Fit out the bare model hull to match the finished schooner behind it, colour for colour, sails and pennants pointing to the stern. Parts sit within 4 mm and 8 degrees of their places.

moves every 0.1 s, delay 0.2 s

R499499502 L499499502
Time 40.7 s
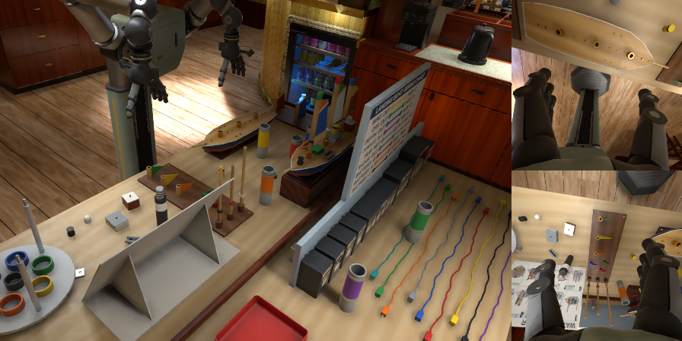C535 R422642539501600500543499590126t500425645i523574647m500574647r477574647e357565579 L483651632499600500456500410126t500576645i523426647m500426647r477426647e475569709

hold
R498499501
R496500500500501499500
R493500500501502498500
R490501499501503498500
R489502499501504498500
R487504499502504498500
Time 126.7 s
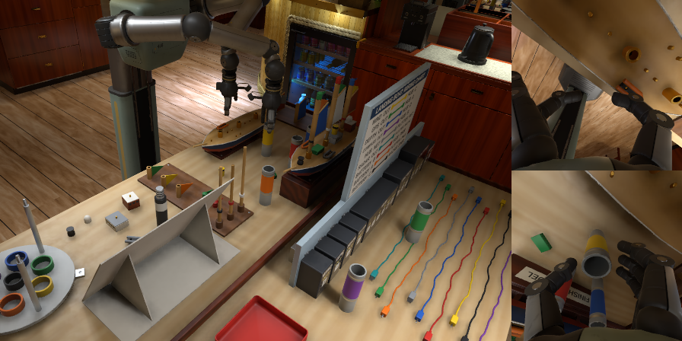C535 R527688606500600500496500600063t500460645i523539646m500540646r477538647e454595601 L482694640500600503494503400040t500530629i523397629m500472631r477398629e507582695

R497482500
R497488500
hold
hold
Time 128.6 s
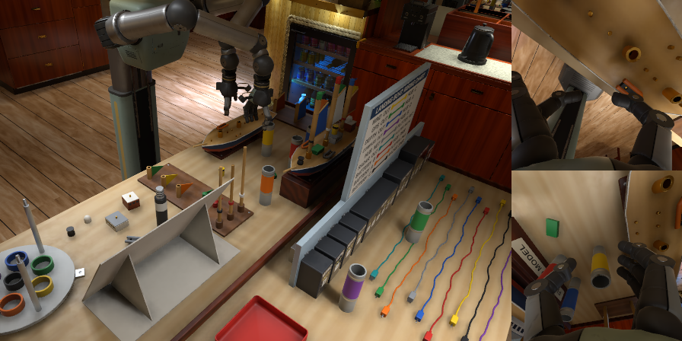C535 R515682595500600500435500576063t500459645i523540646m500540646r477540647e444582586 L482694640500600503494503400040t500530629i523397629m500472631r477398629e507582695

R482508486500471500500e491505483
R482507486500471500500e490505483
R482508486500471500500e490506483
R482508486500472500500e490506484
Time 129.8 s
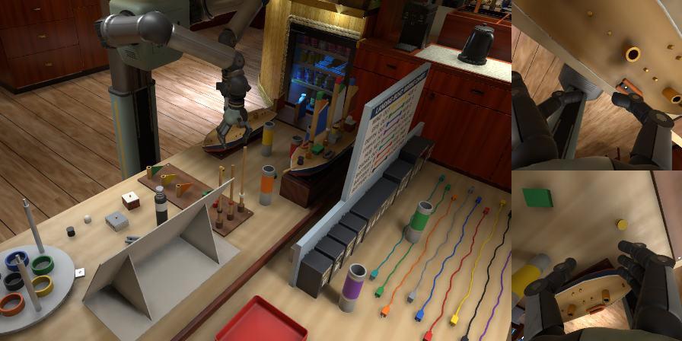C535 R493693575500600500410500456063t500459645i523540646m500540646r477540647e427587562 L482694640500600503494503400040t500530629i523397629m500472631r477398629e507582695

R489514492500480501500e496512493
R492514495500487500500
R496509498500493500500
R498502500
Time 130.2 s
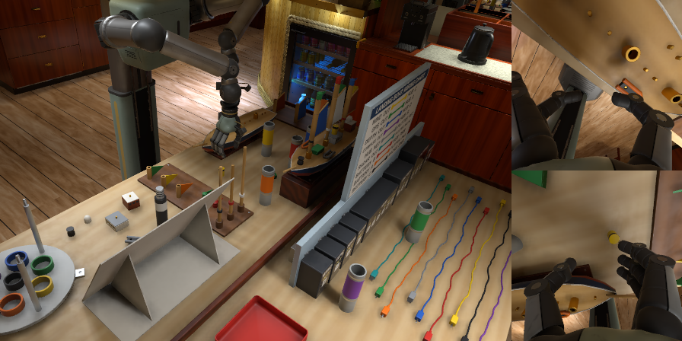C535 R488698571500600500428500430063t500459645i523540646m500540646r477540647e423591557 L482694640500600503494503400040t500530629i523397629m500472631r477398629e507582695

hold
hold
R500499501
hold
R500497501 L500498501
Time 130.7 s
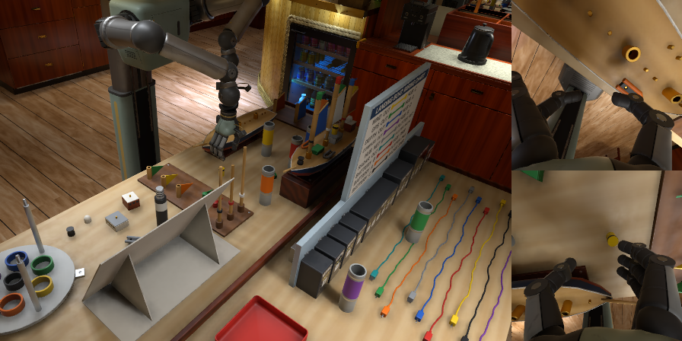C535 R487701570500600500433500426063t500459645i523540646m500540646r477540647e422593557 L482694640500600503494503400040t500530629i523397629m500472631r477398629e507582695

R499492501e502495501 L499493501e499494498
R499486501e502488501 L499486501e499487498
R499480501e502483501 L499480501e500482499
R499475501e502479501 L499476501e500479500
R499472501e501477501 L499473501e500477501
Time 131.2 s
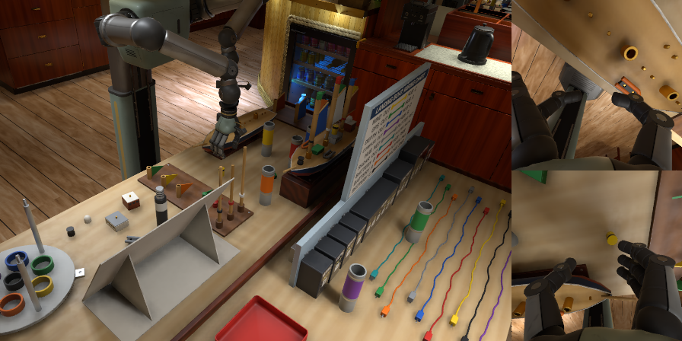C535 R487699570500600500433500426063t500459645i523540646m500540646r477540647e422590557 L482692640500600504494504400040t500530629i523397629m500472631r477398629e507579695

R499475501e502478502 L500475501e500478500
R499479501e503481502 L500479502e500481499
R500480501e503481502 L499480501e500481499
R499480501e502482501 L499480501e500482499
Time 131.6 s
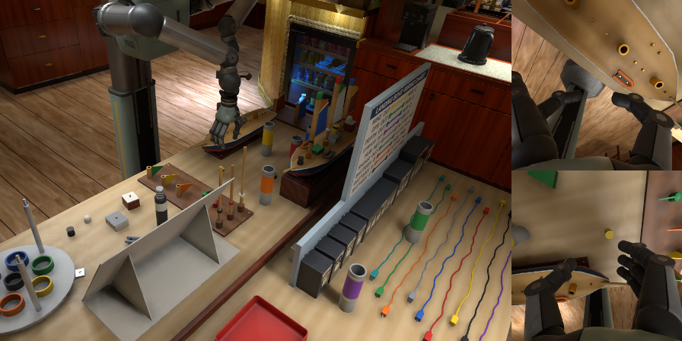C535 R487687570500600500433500426063t500459645i523540646m500540646r477540647e422579557 L482680640500600503494503400040t500530629i523397629m500472631r477398629e507568696

R499479501e502482501 L499480501e500481499
R499480502e503482501 L499480501e500482499
R499480502e503482501 L499479501e500481499
R499480501e502482501 L500480501e500481499
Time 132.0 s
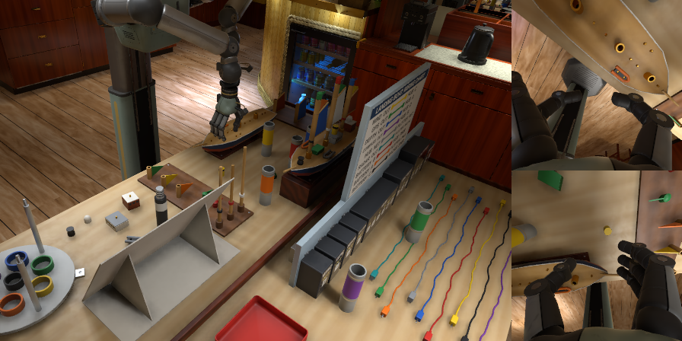C535 R487678570500600500433500426063t500459645i523540646m500540646r477540647e422571557 L482671640500600504494504400040t500530629i523397629m500472631r477398629e507560696

R499479501e502481501 L500480501e500481499
R499480501e503482501 L499481501e501482498
R499485501e504485501 L499486501e501486497
R499493501e504493502 L499493502
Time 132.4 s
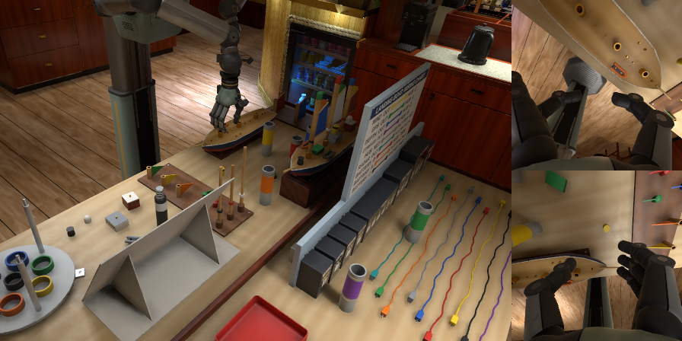C535 R487671570500600500433500426063t500459645i523540646m500540646r477540647e422562557 L482664640500600504494504400040t500530629i523397629m500472631r477398629e507551696

hold
R500499501
hold
hold
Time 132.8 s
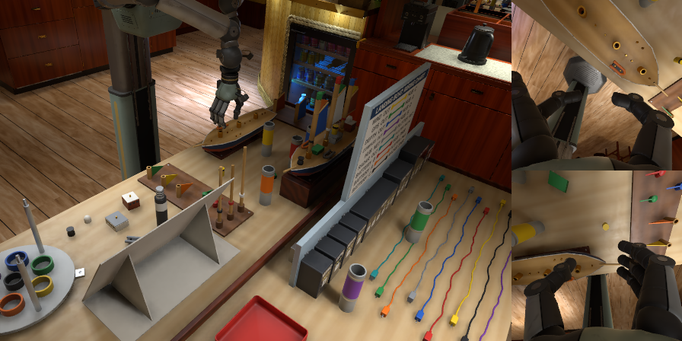C535 R487666570500600500433500426063t500459645i523540646m500540646r477540647e423558557 L482659640500600504494504400040t500530629i523397629m500472631r477398629e507547695

hold
B500498500
B501493500
B502486500
B503479500
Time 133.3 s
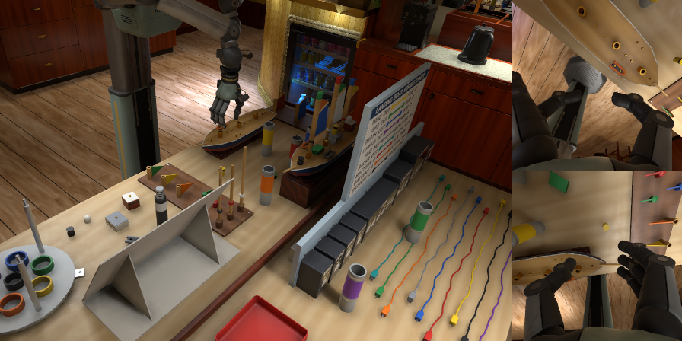C535 R487666570500600500433500426063t500459645i523540646m500540646r477540647e422558556 L482659640500600503494503400040t500530629i523397629m500472631r477398629e507547695

B503472500
B504466500
B504461500
B505456500
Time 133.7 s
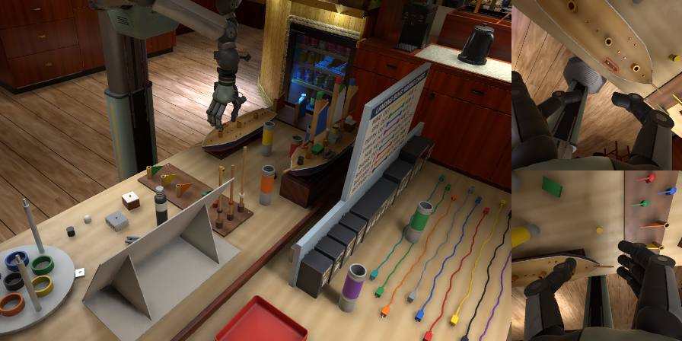C535 R484666563500600500433500426063t500459645i523540646m500540646r477540647e419558549 L479659632500600503494503400040t500530629i523397629m500472631r477398629e504547687

B506450500
B506446501
B506442501
B507439500
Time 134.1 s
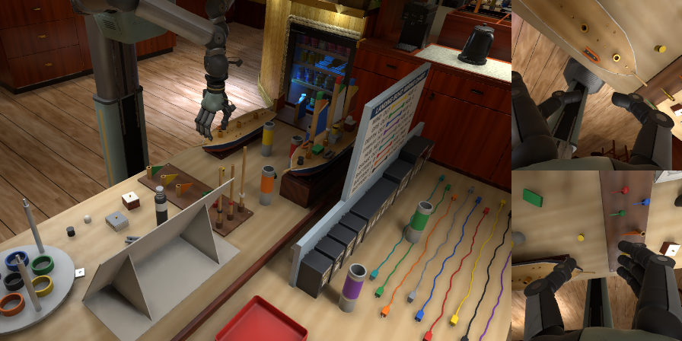C535 R476666545500600500433500426063t500459645i523540646m500540646r477540647e411558531 L471659615500600503494503400040t500530629i523397629m500472631r477398629e496547670

B508435500
B508434500
B508432500
L499499500 B507432500
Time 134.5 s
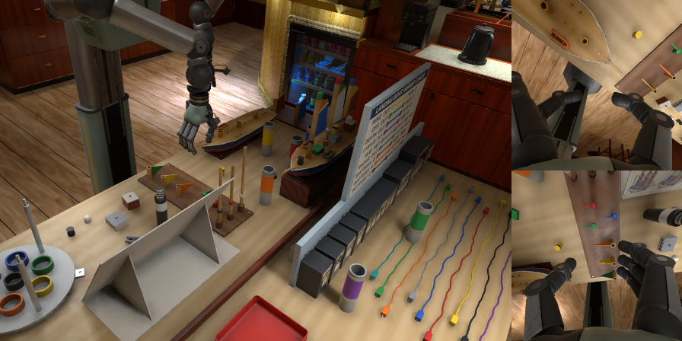C535 R465666521500600500433500426063t500459645i523540646m500540646r477540647e401558507 L460659590500600503494503400040t500530629i523397629m500472631r477398629e485547645

B507432500
B508433500
B508434500
B508435500
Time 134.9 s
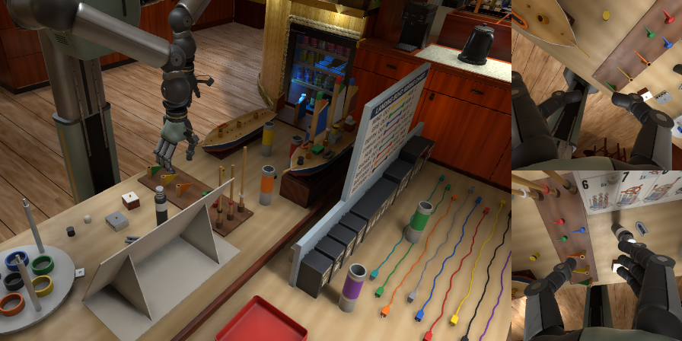C535 R454666496500600500433500426063t500459645i523540646m500540646r477540647e388558479 L449659566500600504494504400040t500530629i523397629m500472631r477398629e473547618

B507438500
B507441500
B506445500
B506449501
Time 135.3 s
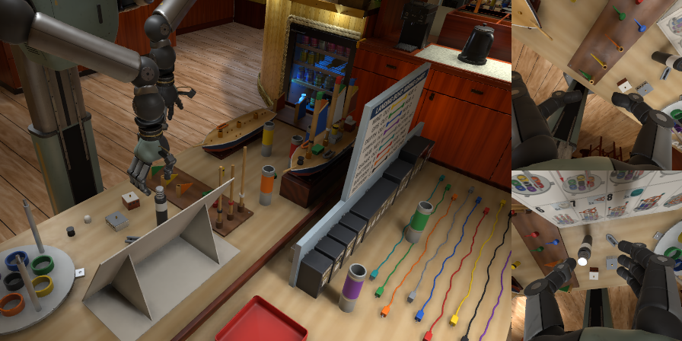C535 R441666467500600500433500426063t500459645i523540646m500540646r477540647e377558453 L436659536500600504494504400040t500530629i523397629m500472631r477398629e461547592

B505454501
B505459500
B504465500
B503471500
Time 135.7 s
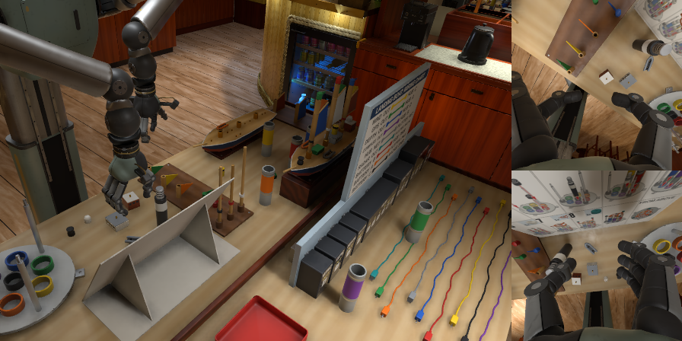C535 R432666446500600500433500426063t500459645i523540646m500540646r477540647e368558432 L426659515500600504494504400040t500530629i523397629m500472631r477398629e452547571

B502478500
B502484500
B501490500
hold
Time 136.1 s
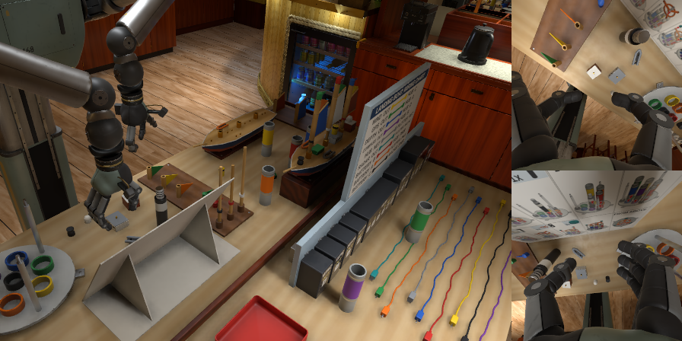C535 R426666434500600501433500426063t500459645i523540646m500540646r477540647e362558420 L421659503500600504494504400040t500530629i523397629m500472631r477398629e446547559

hold
L500507491
L501515477
L501521466
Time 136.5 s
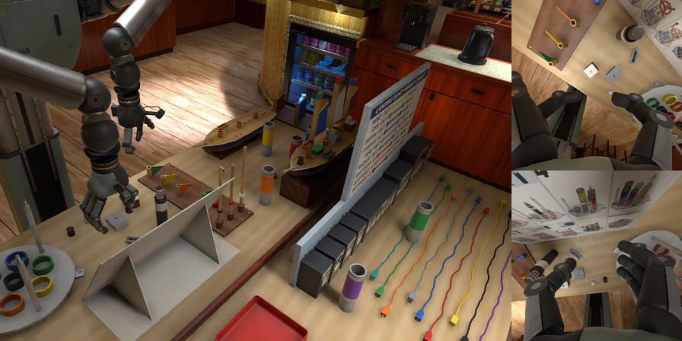C535 R426666432500600500433500426063t500459645i523540646m500540646r477540647e361558418 L420659501500600504494504400040t500530629i523397629m500472631r477398629e445547557

L502523461
L502525459
L501526461
L501527464499501499500
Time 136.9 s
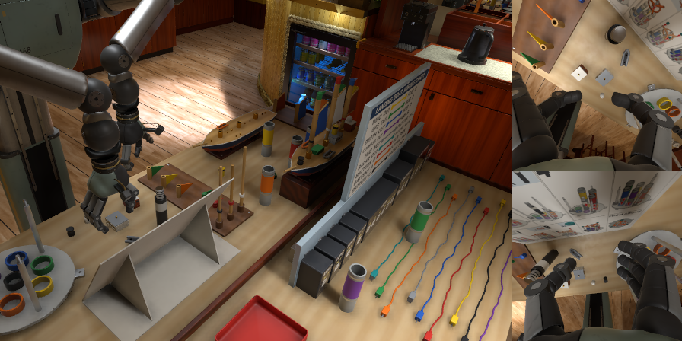C535 R426666432500600500433500426063t500459645i523540646m500540646r477540647e361558418 L421667488500600504494504400040t500530629i523397629m500472631r477398629e442554545

L502527468
L501525478
L500521487
L501512495
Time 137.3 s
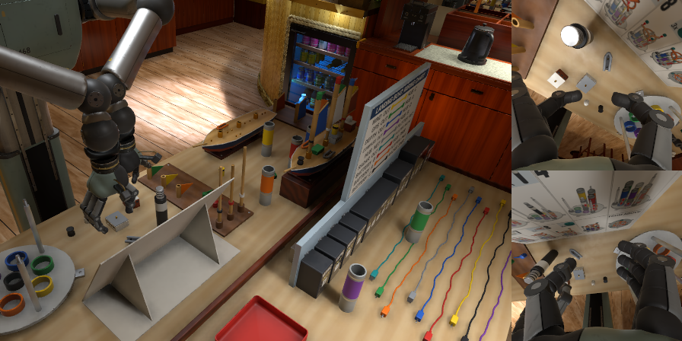C535 R426666432500600500433500426063t500459645i523540646m500540646r477540647e361558418 L422679471500600504494504400040t500530629i523397629m500472631r477398629e434565530

L500503500
hold
hold
hold
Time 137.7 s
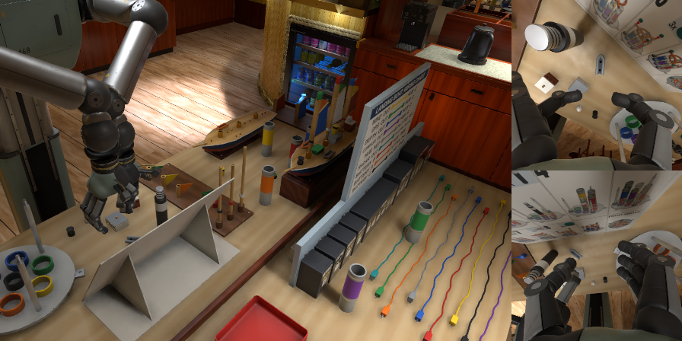C535 R426666432500600500433500426063t500459645i523540646m500540646r477540647e361558418 L422686467500600504494504400040t500530629i523397629m500472631r477398629e432571527

hold
hold
L500498502
hold
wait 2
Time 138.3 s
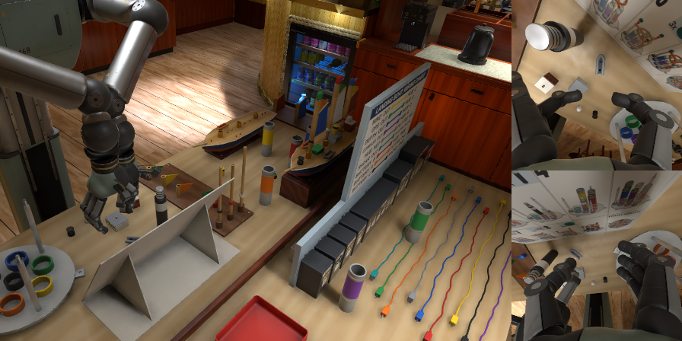C535 R426666432500600500433500426063t500459645i523540646m500540646r477540647e361558418 L422685467500600503494503400040t500530629i523397629m500472631r477398629e432570527

L499512499500499500500e500520498
L498525497500498500500e498534495
L498532499500498500500e494531494
L500532500499498500500e494527495
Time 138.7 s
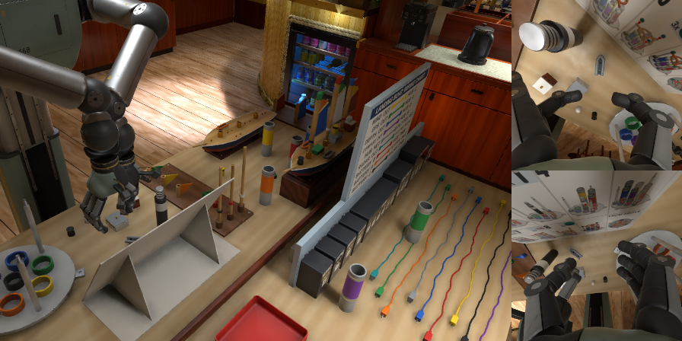C535 R425666432500600500433500426063t500459645i523540646m500540646r477540647e361557418 L422689467500600504495504400040t500530629i523397629m500472631r477398629e432573527

L500531501499498500500e495531498
L499531502500498500500e492534497
L499532502500499499500e490536499
L499531501e489533500
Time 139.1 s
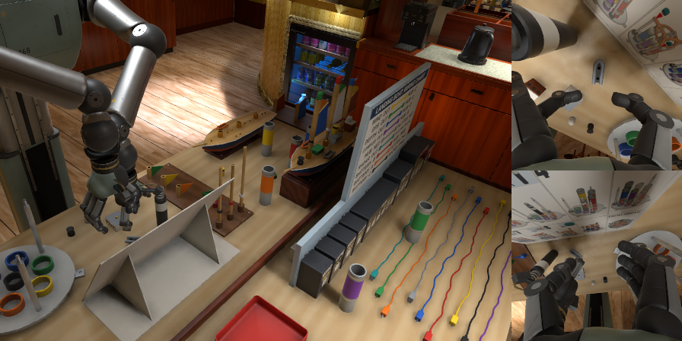C535 R426666432500600500433500426063t500459645i523540646m500540646r477540647e361558418 L422703466499600504498504400040t500530629i523397629m500472631r477398629e430586525

L499531501e486530497
L500530501e485529498
L500526501e485525500
L500519502e487520499
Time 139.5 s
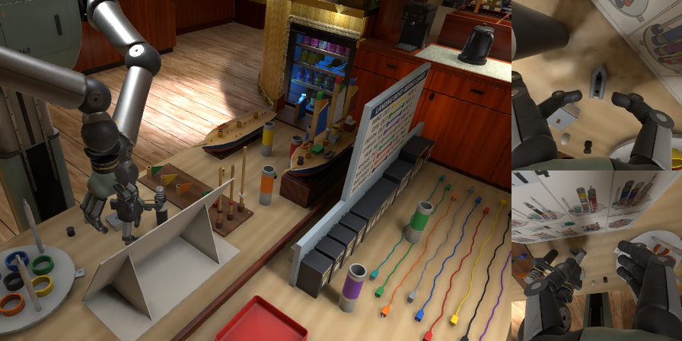C535 R426666432500600500433500426063t500459645i523540646m500540646r477540647e361558418 L422717466500600504498504400040t500530629i523397629m500472631r477398629e425600525

L499509501
hold
hold
hold
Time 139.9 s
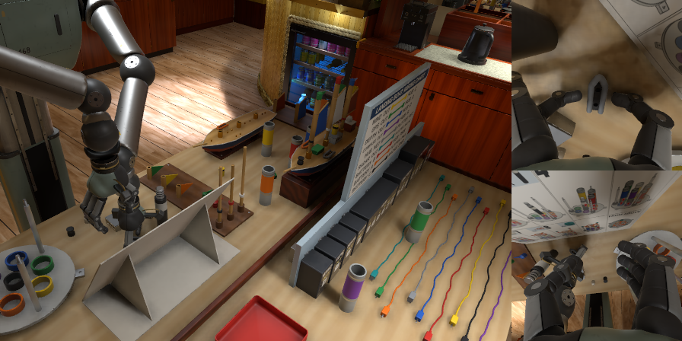C535 R426666432500600500433500426063t500459645i523540646m500540646r477540647e361558418 L422724466500600504499504400040t500530628i523397629m500472631r477398629e421609524

L499499502500502500500m500501500
L499498503500504500500t500498500i500501501m500504499r500502502
Lt500495499i500504503m500508497r500504504
Lt500493498i500506505m500511496r500506505
Lt500493498i500506505m500509497r500506505
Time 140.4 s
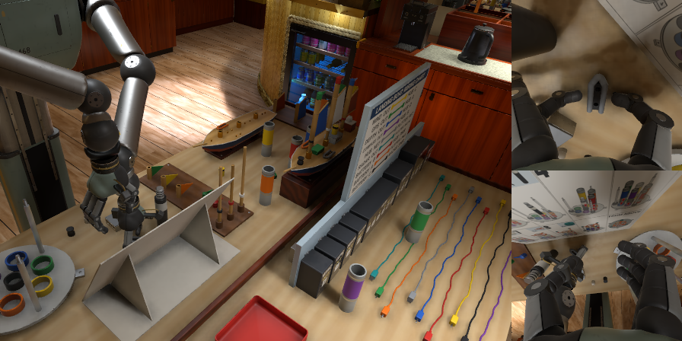C535 R426666432500600500433500426063t500459645i523540646m500540646r477540647e361558418 L422724466500600504496504400039t500530629i523397629m500473630r477398629e421608524

Lt500500501i500497497m500499502r500497497
Lt500498502i500495496m500499504
Lt500503501m500498502
Lt500498499i500501501m500506499r500501501
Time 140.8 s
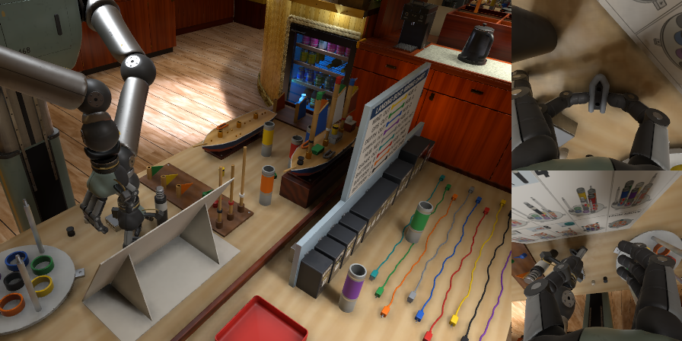C535 R426666432500600500433500426063t500459645i523540646m500540646r477540647e361558418 L422724466500600504495504400024t500524627i523403634m500482627r477403634e421608524

Lt500495498i500505504m500511496r500506505
Lt500496500i500500499m500502501r500499499
Lt500498500i500498498m500499501r500498498
Lt500496499i500499500m500503499r500499500
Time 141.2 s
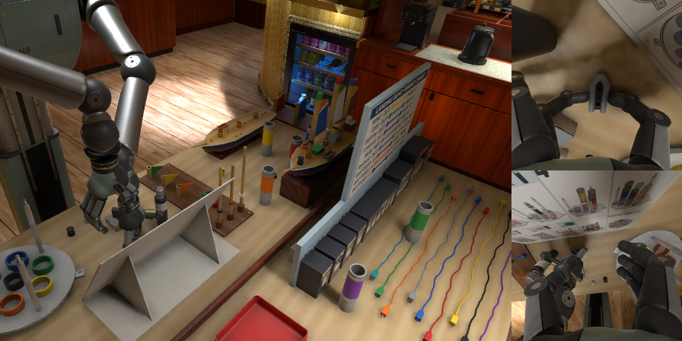C535 R426666432500600500433500426063t500459645i523540646m500540646r477540647e361558418 L422724466500600504495504400022t500524628i523400631m500484629r477400631e421608524

Lt500494498i500504504m500508496r500506505
Lt500494497i500506505m500509495r500506505
Lt500493497i500506505m500510495r500506505
Li500506505m500509496r500507505
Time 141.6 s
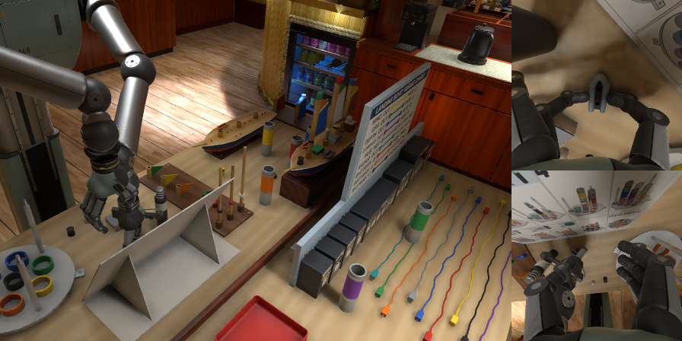C535 R425666432500600500433500426063t500459645i523540646m500540646r477540647e361558418 L422724466500600504495504400022t500522629i523399630m500483630r477399631e421608524

Li500507505r500507505
Lr500507504
Lr500507504
Lr500507504
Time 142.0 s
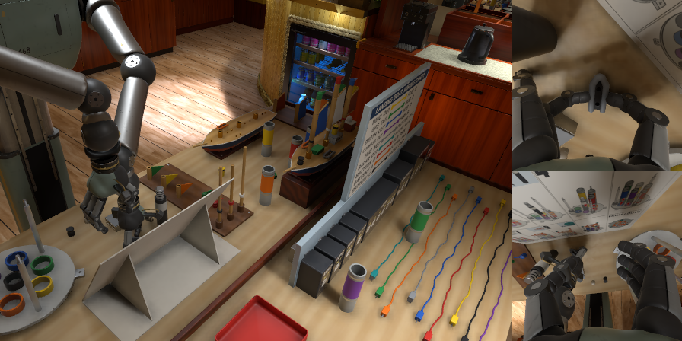C535 R426666432500600500433500426063t500459645i523540646m500540646r477540647e361558418 L422724466500600504495504400020t500522628i523406636m500484629r477407637e421608524

Lr500507504
L499500500
L499495500m500510496r500507504
L500490499
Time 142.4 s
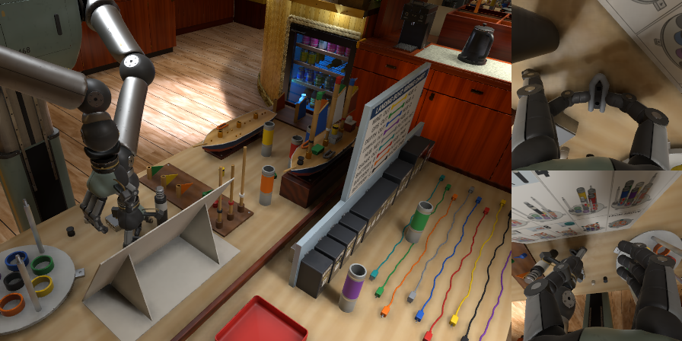C535 R425666432500600500433500426063t500459645i523540646m500540646r477540647e361558418 L422724466500600505495505400019t500521628i523411640m500484630r477411639e421608524

L500486499r500507504
L500485500
L500490502
L500496502
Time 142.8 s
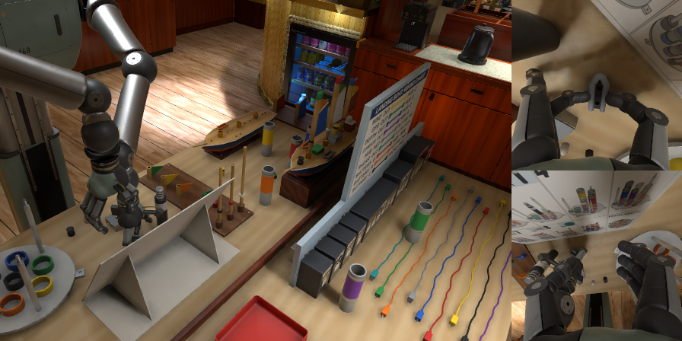C535 R426666432500600500433500426063t500459645i523540646m500540646r477540647e361558418 L422720465500600504495504400019t500521628i523415642m500484630r477418643e423605524

hold
hold
L499483501
L499466501
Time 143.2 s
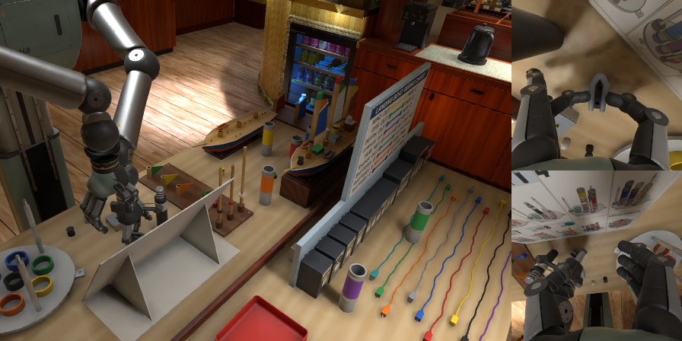C535 R426666432500600500433500426063t500459645i523540646m500540646r477540647e361558418 L422718466500600504495504400019t500521628i523415642m500484630r477421645e424604525

L500454502
L500448503500498500500
L500447503500490500500
L501452505500480501500e513473509
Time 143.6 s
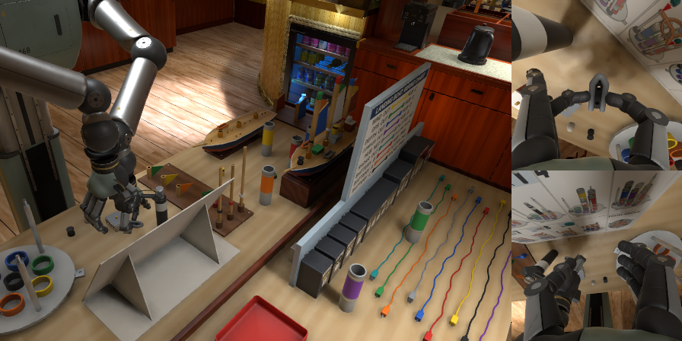C535 R426666432500600500433500426063t500459645i523540646m500540646r477540647e361558418 L422703465500600503495503400019t500521628i523415642m500484630r477421645e429596527

L504455509500474501500e513467509
L507458516500471501500e515465515
L511465525500470500500e518468522
L515474532500470500500e519477528
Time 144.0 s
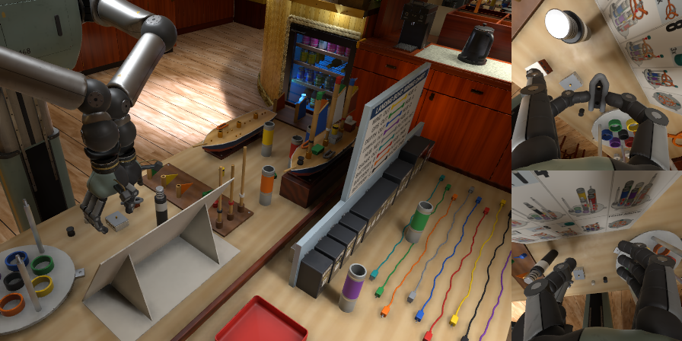C535 R426666432500600500433500426063t500459645i523540646m500540646r477540647e361558418 L423682468499600503526503403019t500521628i523415642m500484630r477421645e436582532

L518484538500470501500e519482532
L519491539500471501500e519489535
L520499540500471501500
L519505541501470501500
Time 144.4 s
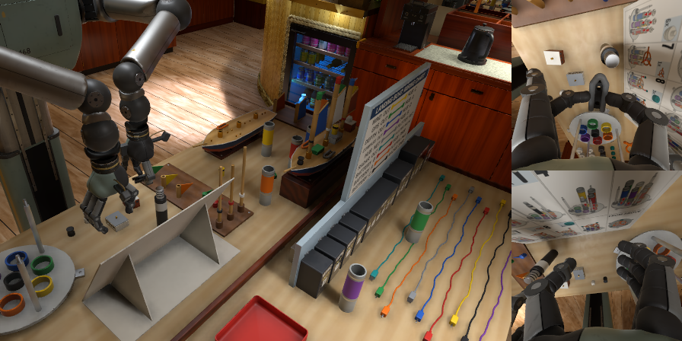C535 R426666432500600500433500426063t500459645i523540646m500540646r477540647e361558418 L430672482498600502566503425019t500521628i523415642m500484630r477421645e445570545

L520506541501470500500
L520507541500470500500
L519507540500471500500
L519507540501471500500
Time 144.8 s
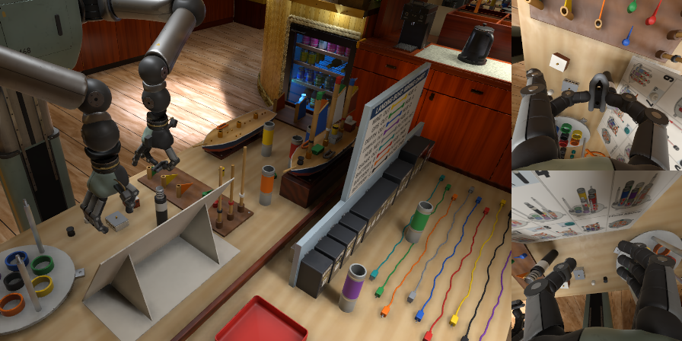C535 R426666432500600500433500426063t500459645i523540646m500540646r477540647e361558418 L438674497497600501590503456019t500521628i523415642m500484630r477421645e453572563

L519507540501471500500e506505539
L519507540500471500500
L520506540500470500500
L519507540500470500500
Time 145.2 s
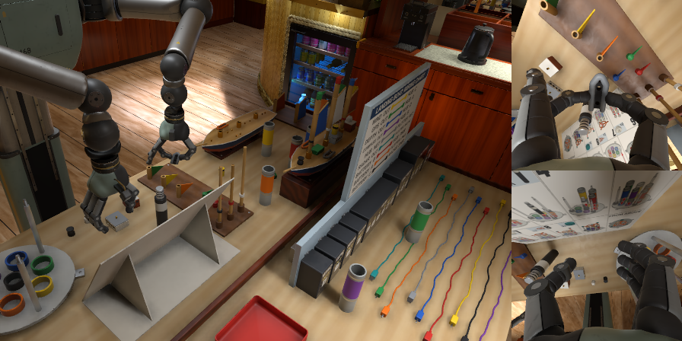C535 R426666432500600500433500426063t500459645i523540646m500540646r477540647e361558418 L448678517497600500600503505019t500521628i523415642m500484630r477421645e457575581

L519507540500471500500t500495498m500510494r500501500
L519507539500471500500
L519506539501471500500e493502534
L519506539501471500500
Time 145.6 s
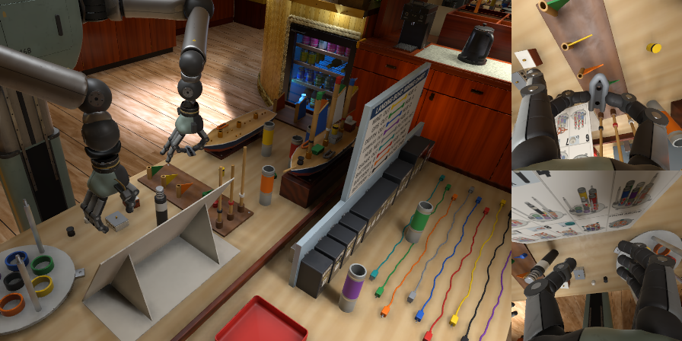C535 R426666432500600500433500426063t500459645i523540646m500540646r477540647e361558418 L456681532496600498590504543019t500521628i523415642m500484630r477421645e456579600

L519507539500471499500
L519507540500470499500
L519506539500471500500
L519506539500471500500
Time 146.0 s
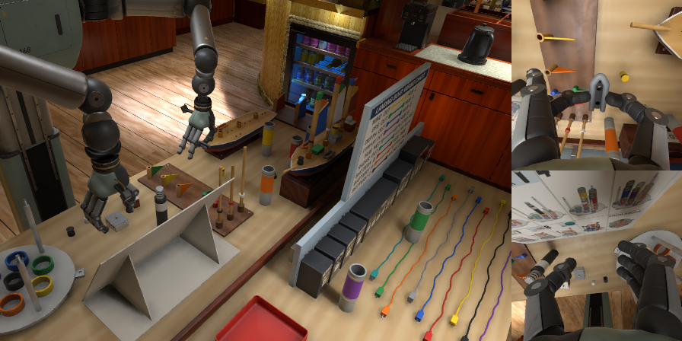C535 R426666432500600500433500426063t500459645i523540646m500540646r477540647e361558418 L466685551498600497558503582019t500521629i523415642m500484630r477422645e452580616

L519507539500471500500
L520506538500471499500
L519506538501471499500
L519506538501471500500
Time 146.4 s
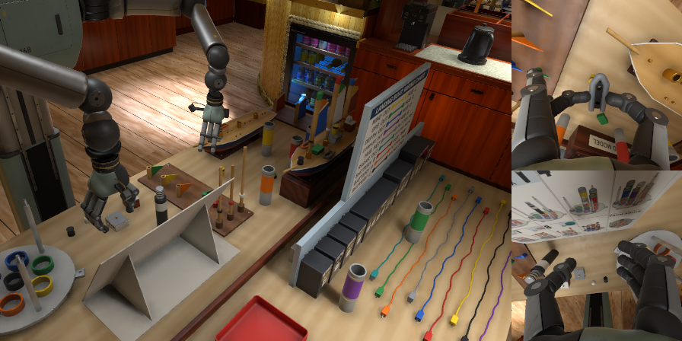C535 R426666432500600500433500426063t500459645i523540646m500540646r477540647e361558418 L474687567498600496522504598019t500521629i523415642m500484630r477422645e446582629

L519506538500471500500
L519506539500470500500
L518506539500470500500
L519507538500471499500
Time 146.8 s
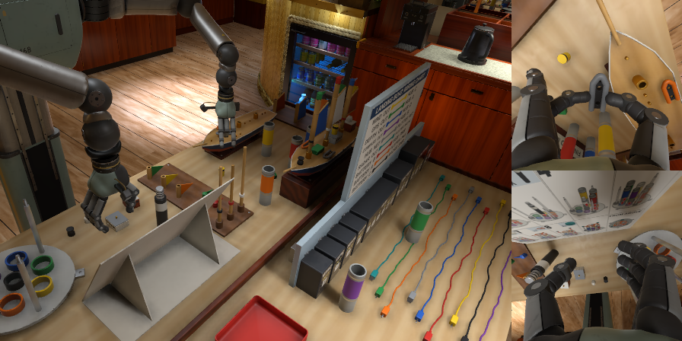C535 R426666432500600500433500426063t500459645i523540646m500540646r477540647e361558418 L484691586500600497472503596019t500521629i523415642m500484630r477422645e441584637

L518508537500472499500
L517510534500474499500
L513514527501479500500
L508516517501486500500e506505491
